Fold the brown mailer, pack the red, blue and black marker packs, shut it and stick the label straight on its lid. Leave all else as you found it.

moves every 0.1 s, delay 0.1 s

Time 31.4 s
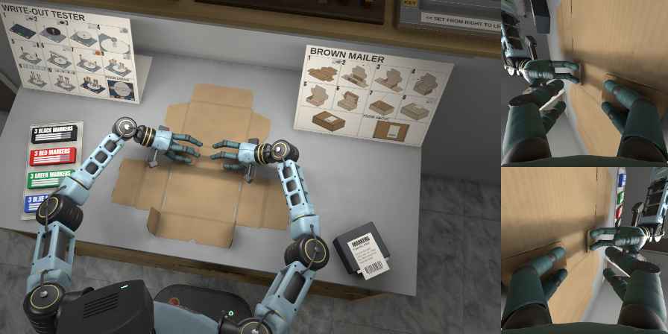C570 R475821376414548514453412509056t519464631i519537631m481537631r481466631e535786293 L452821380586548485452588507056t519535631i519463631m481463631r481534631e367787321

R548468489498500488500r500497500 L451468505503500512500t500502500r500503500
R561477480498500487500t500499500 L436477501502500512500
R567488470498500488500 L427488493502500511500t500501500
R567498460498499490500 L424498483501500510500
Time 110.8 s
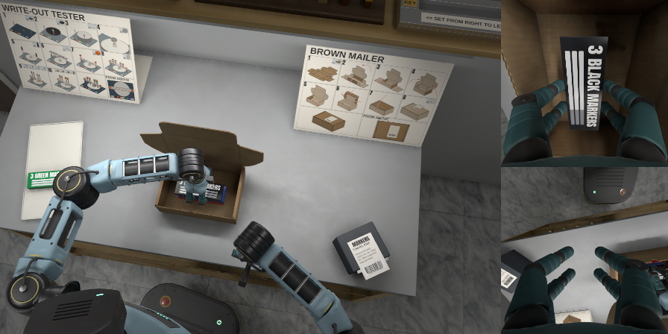C570 R501786294501600503406500534028t519478631i519522631m481522631r481478631e550755240 L460819349499600499517501598050t518532631i519466631m481466631r481533631e385770334

Lt500511500i500490500m500490500r500511500
Lt500509500i500493500m500492500r500509500
Lm500495500r500506500
Lt500501500
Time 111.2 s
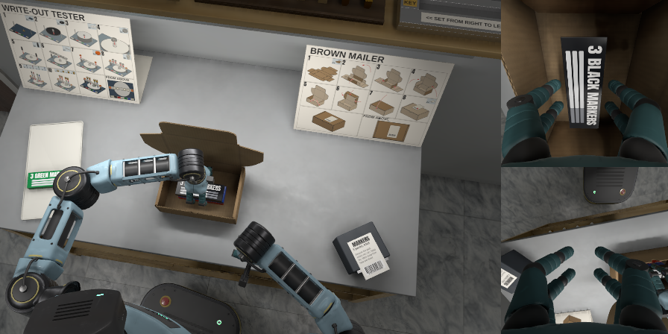C570 R501786294501600503406500534028t519478631i519522631m481522631r481478631e550755240 L460819349500600499517501598068t518542631i519458631m481458631r481542631e385770334

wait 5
L497500500
hold
hold
hold
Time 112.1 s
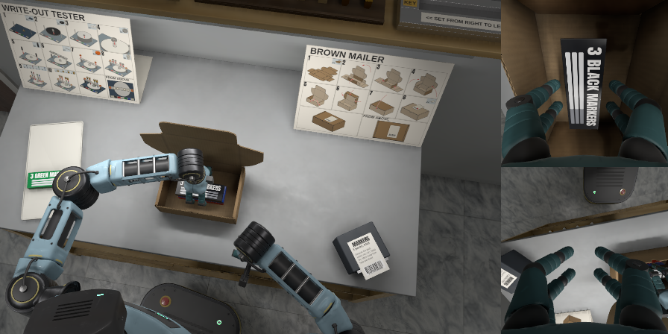C570 R501786294501600503406500534028t519478631i519522631m481522631r481478631e550755240 L459820349500600499517501598067t518542631i519458631m481458631r481542631e384770334

hold
L498485499
L496470499500498500500t500494500i500506500m500506500r500494500
L485454497501488500500t500488500i500512500m500512500r500488500
L471446495500476500500t500488500i500512500m500512500r500488500e476477505
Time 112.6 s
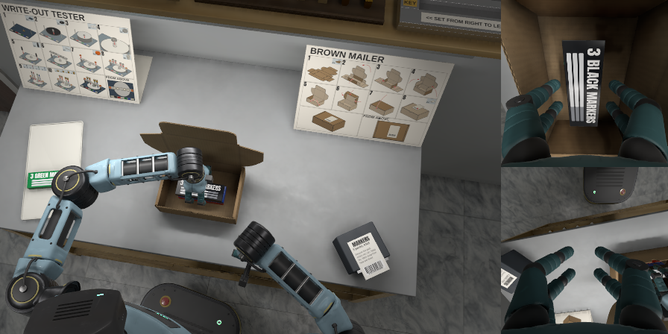C570 R501786294501600503406500534028t519478631i519522631m481522631r481478631e550755240 L459815349500600500516501599062t518539631i519461631m481460631r481540631e384767335

Re500501501 L457445492500463500500t500488500i500512500m500512500r500488500e461469505
L448448488500454500500t500488500i500512500m500512500r500488500e450463502
L440454483500448500500t500498499i500504499m500504499r500496499e444465498
L434459479499446500500t500489497i500517495m500517495r500483495e437469492
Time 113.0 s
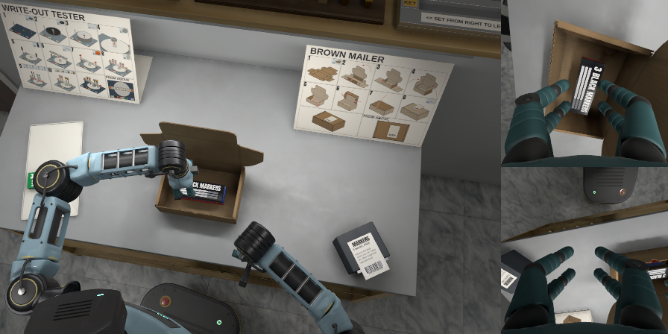C570 R501786294500600503406500534028t519478631i519522631m481522631r481478631e550755240 L447798347500600501479499598032t518524631i519475631m481475631r481525631e370757336

L427465474499445501500t500498499i500503499m500503499r500497499e431472485
L420471470499445501500t500489497i500516495m500516495r500484495e424478477
L412478465498445501500t500501502i500498502m500498502r500502502
L411484463498447501500t500495499i500509498m500509498r500491498
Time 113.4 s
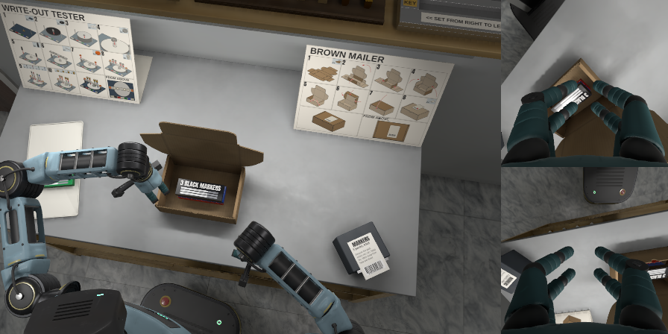C570 R501786294500600503406499534028t519478631i519522631m481522631r481478631e550755240 L424787339501600501428499570014t518516629i519486628m481485628r481514628e346749330

L432491471498461501500t500504502i500495503m500495503r500505503
L459496482499477501500i500495502m500495502r500505502
L483499492499490501500
hold
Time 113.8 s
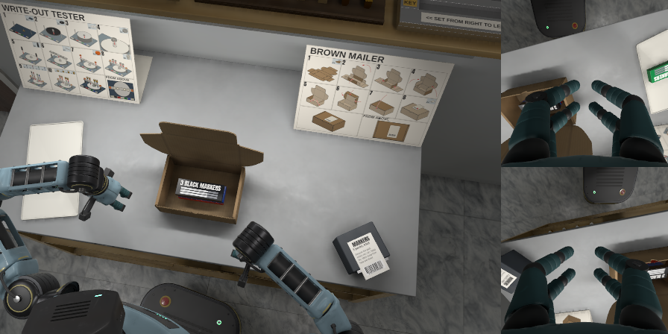C570 R501786294501600503406500534028t519478631i519522631m481522631r481478631e550755240 L404784331501600501407500536020t518519630i519483630m481483630r481517630e331750321

hold
hold
hold
hold
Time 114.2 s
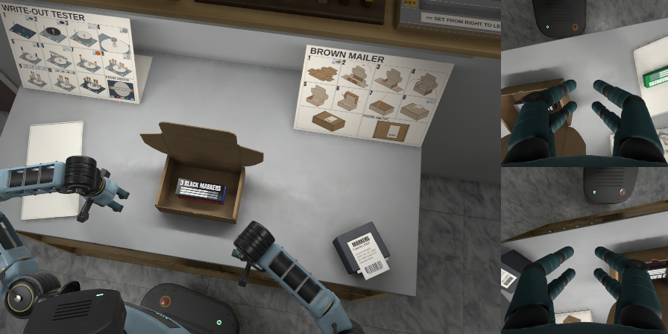C570 R501786294501600503406500534028t519478631i519522631m481522631r481478631e550755240 L404784331500600500406500534023t518520631i519481631m481481631r481519631e331750321

B499496505
B497483518
B495467535
B493455548
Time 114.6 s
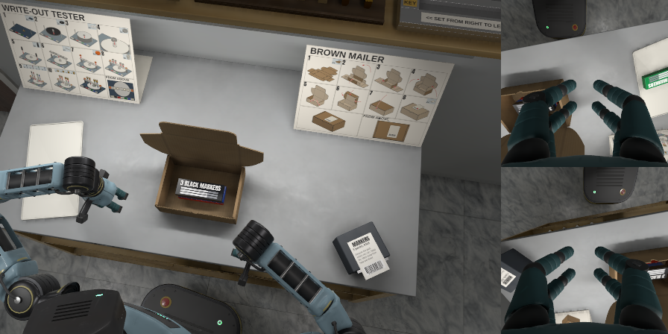C570 R501785295501600502405500531028t519478631i519522631m481522631r481478631e556755243 L403785329500600500405501531023t518520631i519481631m481481631r481519631e332750314

B492453551
B493459544
B496473529
hold
